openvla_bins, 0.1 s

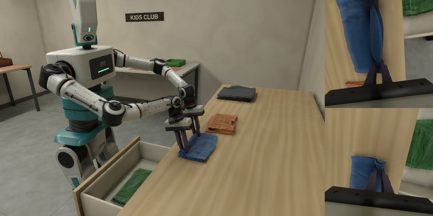R 111 212 1144, 24 93 27, -87 8 48, 15. L 197 150 1299, 23 94 26, -88 8 47, 15. Base. Camera 1436, -3 -93 -36

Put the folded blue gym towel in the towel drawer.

128 128 128 128 128 128 19 128 128 128 128 128 128 20 128 128 128
